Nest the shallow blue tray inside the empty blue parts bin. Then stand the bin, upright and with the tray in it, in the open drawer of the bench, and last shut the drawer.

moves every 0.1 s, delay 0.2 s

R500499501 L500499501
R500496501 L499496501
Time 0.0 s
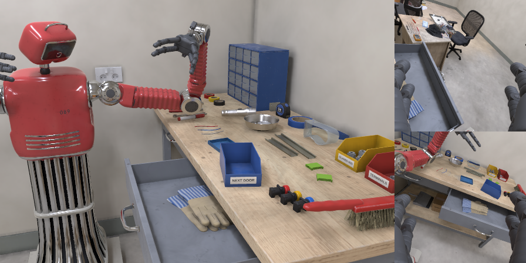C519 R358542518589530535544466417126t518426647i518574647m482574647r482426647e257589503 L479539563463532412411462524126t518574647i518426647m482426647r482574647e490597642

R499491502e504496500 L499491502e500494498
R499483503e507491501 L499484503e500488497
R499477503499500500500e507484502 L500477503499500500500e500481498
R499472502e508480502 L500472502e500475500
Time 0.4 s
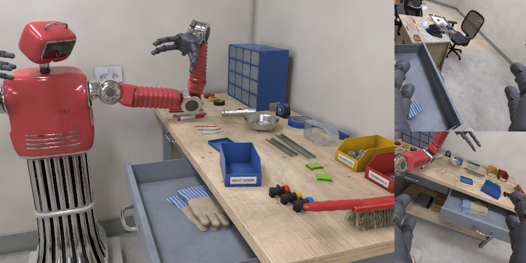C519 R358540519589530535544466417126t518426647i518574647m482574647r482426647e258589503 L479538563463532413411462524126t518574647i518426647m482426647r482574647e490595642

R500472501e507478502 L500471501e500473501
R500475500e504480503 L499475501e500476501
R500477500e503481503 L499478501e499479501
R500478501e502481504 L500478500e499479501
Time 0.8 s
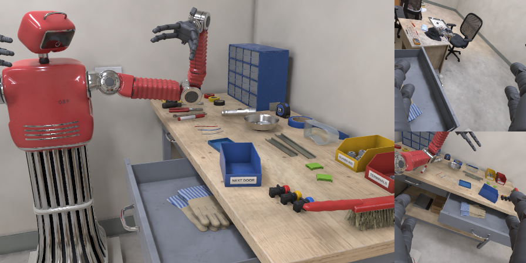C519 R358530519589530535544466417126t518426647i518574647m482574647r482426647e261581504 L479528564463531412411462524126t518574647i518426647m482426647r482574647e490586642

R500478501e501481504 L500478500e499479501
R500478500e502481504 L500477500e499478500
R500476500e503479503 L500476501e499477501
R500476500e503480503 L500476501e499477500
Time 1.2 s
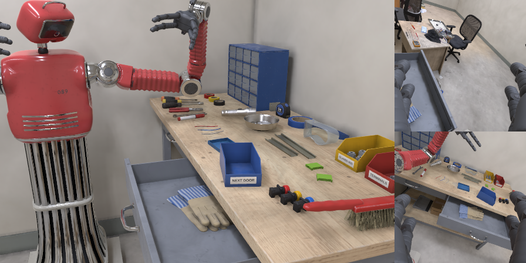C519 R358520519589530535544466417126t518426647i518574647m482574647r482426647e262572505 L479517563463531412411462524126t518574647i518426647m482426647r482574647e490576643

R500476500e502479503 L500476500e499477500
R500477500e502480503 L500477500e499478499
R500479500e502482503 L500480499e499481498
R500485500e501488503 L500485500e499487496
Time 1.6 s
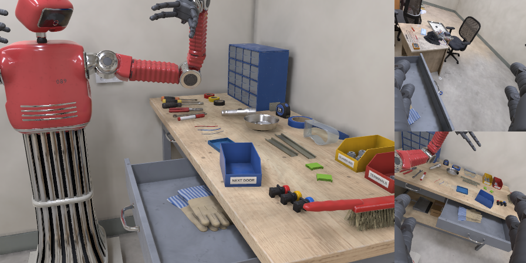C519 R358512519589530535544466417126t518426647i518574647m482574647r482426647e263563507 L479509563463531412411462524126t518574647i518426647m482426647r482574647e490567643

R500493500501500500500e502496502 L500492500e500494495
L500497500501500500500e500498497
hold
hold
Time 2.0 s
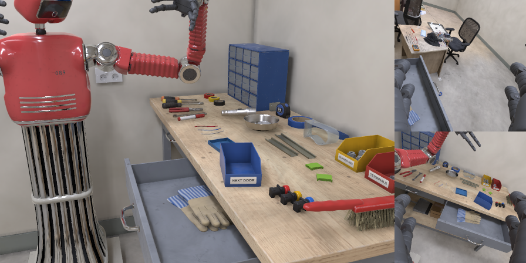C519 R358506519589530535544466417126t518426647i518574647m482574647r482426647e264558508 L479503563463531412411462524126t518574647i518426647m482426647r482574647e489561642

hold
L504506501501501496500t500497500i500503500m500503500r500497500
L508515500502503492500t500494500i500506500m500506500r500494500
L514527499504506487500t500491500i500509500m500509500r500491500
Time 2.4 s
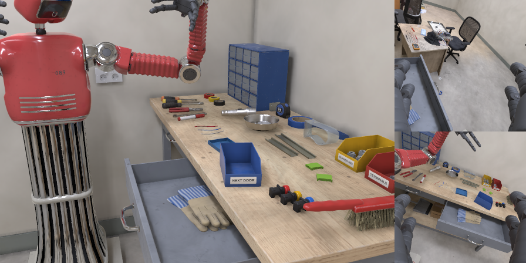C519 R358506519589530535544467417126t518426647i518574647m482574647r482426647e264558508 L479504563463532413411462524126t518574647i518426647m482426647r482574647e489561642

L518536499505508483500t500490500i500510500m500510500r500490500
L522542499506508480500t500490500i500510500m500510500r500490500
L523544499507508479500t500493500i500511500m500511500r500489500
L523545499507509479500t500495500i500511500m500511500r500489500e498506505
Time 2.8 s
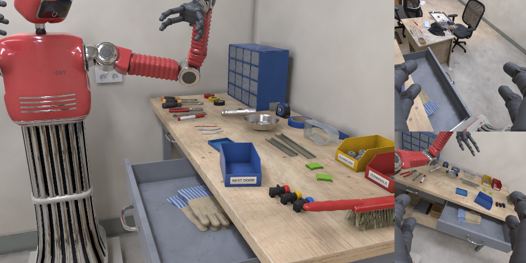C519 R358506519589530535544467417126t518426647i518574647m482574647r482426647e264558508 L486517563464544418407479530110t518563647i518437647m482437647r482563647e489564641

L522545499507509479500t500495500i500511500m500511500r500489500e497505513
L522546499507509479500t500494500i500511500m500511500r500489500e497502517
L522546499507509478500t500493500i500511500m500511500r500489500e497504513
L522545498507509478500t500492500i500511500m500511500r500489500e497504510
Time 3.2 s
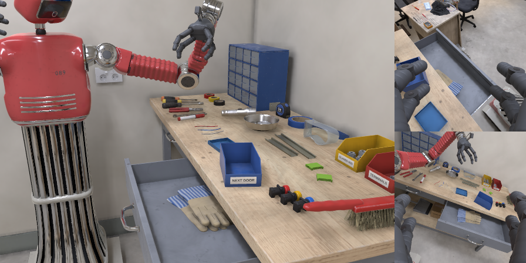C519 R358506518589530535544467417126t518426647i518574647m482574647r482426647e264558508 L494534562468560426408500539092t518556647i518448647m482448647r482552647e488567642

L522544498507509478500t500492500i500505500m500505500r500495500e496505511
L523546499507509478500t500491500i500505500m500505500r500495500e495509510
L522546499506509478500t500491500e495512507
L522547498507509478500t500500499i500506499m500506499r500494499
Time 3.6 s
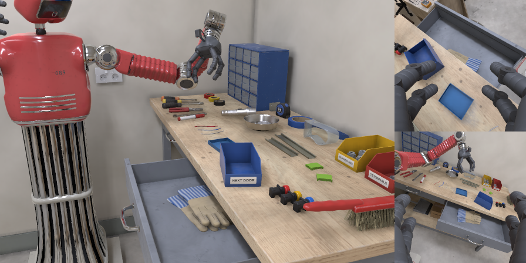C519 R358506518589530536544467417126t518426647i518574647m482574647r482426647e265558508 L504554561480575436418523552071t518547647i518460647m482460647r482540647e487569647

L521546499507509479500t500487498i500524495m500524495r500476495
L521545499506509479500t500498500i500500499m500500499r500500499
L521546499506509479500t500497501i500495501m500495501r500505501
L520543499506508480500t500503501
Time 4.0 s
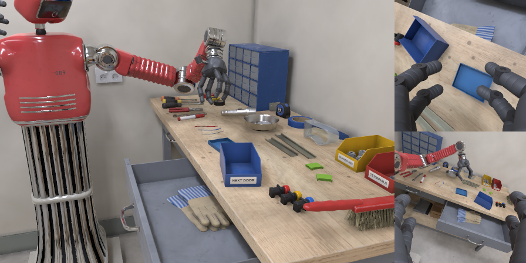C519 R358506518589530535544467417126t518426647i518574647m482574647r482426647e264558508 L515577561499585447438541567046t518536646i518473645m482473645r482527645e484574650

L518539499506507482500
L514529499504505486500
L509518500502504491500
L504508501501502495500
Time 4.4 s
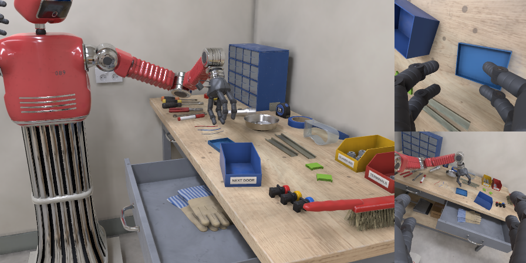C519 R358506519589530535544467417126t518426647i518574647m482574647r482426647e264558508 L524595561517587453459549577057t518537647i518464647m482464647r482536647e481581653

L501502501
hold
hold
hold
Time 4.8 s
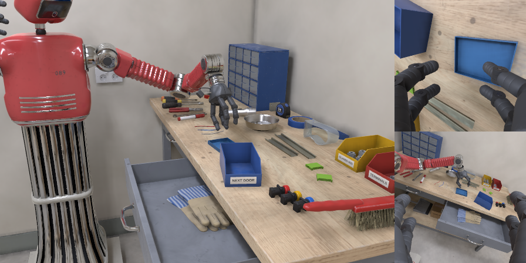C519 R358506519589530535544467417126t518426647i518574647m482574647r482426647e264558508 L526598561521586454464551578057t518537647i518464647m482464647r482536647e480582654

hold
L499497501
hold
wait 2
Lt500480500i500499500m500499500r500487501
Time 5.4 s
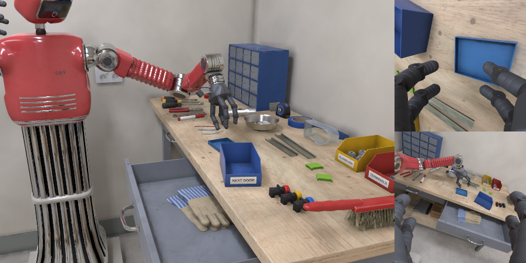C519 R358506519589530535544467417126t518426647i518574647m482574647r482426647e265558508 L525598561521586454464551578057t518537647i518464647m482464647r482536647e480582654

Lt500475497r500482497
Lt500474496r500481496
Lt500475493r500481494
Lt500482495r500485496
Lr500486496
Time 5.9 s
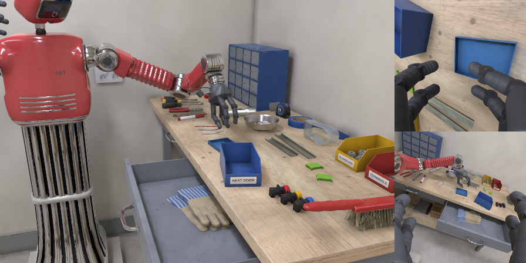C519 R358506519589530535544467417126t518426647i518574647m482574647r482426647e264558508 L525598561521586454463551578035t518514645i518463647m482463647r482521645e480582654

Lr500487497
Lr500488496
hold
hold
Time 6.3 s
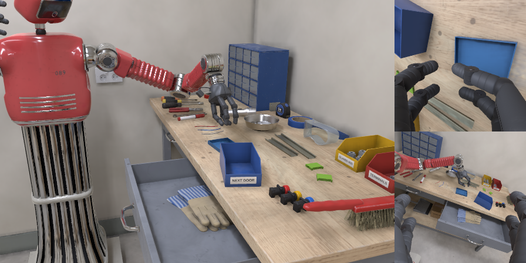C519 R358506519589530535544467417126t518426647i518574647m482574647r482426647e264558508 L525598561521586454463551578017t518496640i518463647m482463647r482504640e480582654

L501505497
L502513492
L504522487
L505527485
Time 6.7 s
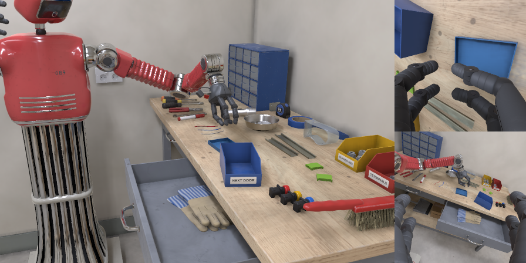C519 R358506519589530535544467417126t518426647i518574647m482574647r482426647e264558508 L526599560521586454463551578017t518496640i518463647m482463647r482496637e480582654

L505529484501500500500
L504527485
L503521488
L502515491
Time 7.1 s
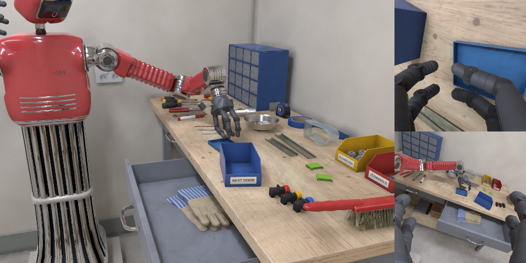C519 R358506519589530535544467417126t518426647i518574647m482574647r482426647e264558508 L527610554521587455463550579017t518496640i518463647m482463647r482496637e481583651

L501507496
L500502499
hold
hold
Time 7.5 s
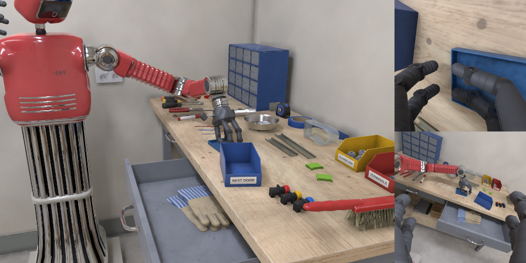C519 R358506519589530535544467417126t518426647i518574647m482574647r482426647e264558508 L529617550521587455463549579017t518496640i518463647m482463647r482496637e481584648

L500500501
L500502501500501500500
L500504501
L500505501
L501505500499500499500
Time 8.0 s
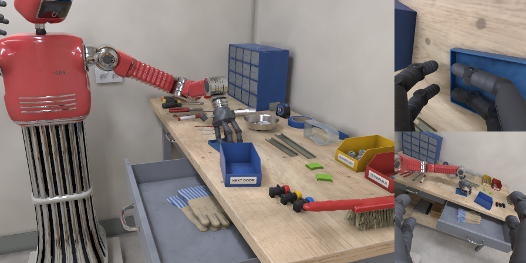C519 R358506519589530535544467417126t518426647i518574647m482574647r482426647e264558508 L529618550521587455464550579017t518496640i518463647m482463647r482496637e481585648

L501504500
L499498501500500500500r500502502
Lr500505504
Lr500507505
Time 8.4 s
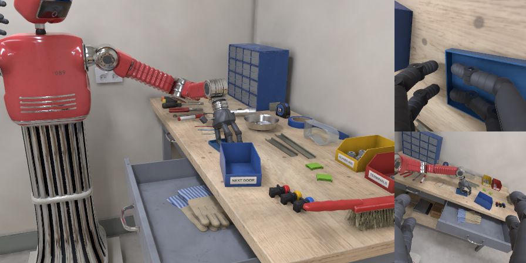C519 R358506519589529535544466417126t518426647i518574647m482574647r482426647e265558508 L529620550521586454465551579017t518496640i518463647m482463647r482494636e480586648

Lr500505503
Lr500504501
Lr500503500
Li500513501m500513501r500502501
